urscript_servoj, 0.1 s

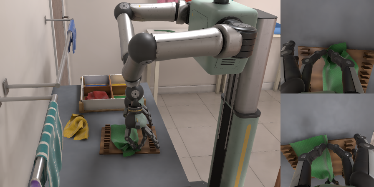R joints 92 11 -126 108 -55 -6 10, 392 -43 40, -4 1 -100, -99 10 5, 0, tips 0 -12 145, 23 77 145, 0 5 146, -23 78 145. L joints 93 14 -129 107 -67 -6 -5, 409 154 38, -3 25 -97, 99 -11 -6, 1, tips 0 10 146, 23 -88 140, 0 -9 148, -23 -88 140. Torso joints 801. Base. Camera 571 1188 800, -15 -89 -44, -99 15 3
servoj([1.6112, 0.1962, -2.1912, 1.8881, -0.9568, -0.1023, 0.1659]) # right
rq_move(255) # right
set_thumb([0.000, -0.012, 0.145]) # right
set_index([0.023, 0.077, 0.145]) # right
set_middle([0.000, 0.005, 0.146]) # right
set_ring([-0.023, 0.078, 0.145]) # right
servoj([1.6239, 0.2457, -2.2546, 1.8759, -1.1657, -0.1117, -0.0890]) # left
rq_move(254) # left
set_thumb([0.000, 0.010, 0.146]) # left
set_index([0.023, -0.088, 0.140]) # left
set_middle([0.000, -0.009, 0.148]) # left
set_ring([-0.023, -0.088, 0.140]) # left
set_torso([0.801])
set_base([0.000, 0.000, 0.0000])

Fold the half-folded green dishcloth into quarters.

servoj([1.6104, 0.1963, -2.1913, 1.8894, -0.9567, -0.1037, 0.1668]) # right
set_thumb([0.000, -0.003, 0.141]) # right
set_index([0.023, 0.078, 0.145]) # right
set_middle([0.000, -0.007, 0.140]) # right
servoj([1.6240, 0.2464, -2.2546, 1.8794, -1.1664, -0.1134, -0.0864]) # left
set_thumb([0.000, 0.003, 0.143]) # left
set_index([0.023, -0.089, 0.139]) # left
set_middle([0.000, 0.001, 0.144]) # left
